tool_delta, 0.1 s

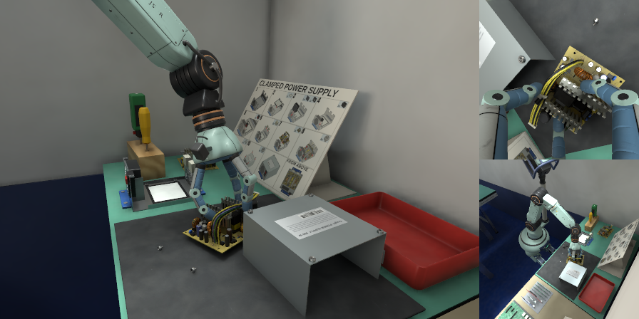R -9 267 529, 28 93 -25, -70 37 61, 62, tips 0 -34 146, 36 21 146, -36 20 146. Base. Camera 330, 0 31 95, 100 -1 0

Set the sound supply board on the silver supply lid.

R500500500498500500485t500512496i479489494m521490494 B500500500
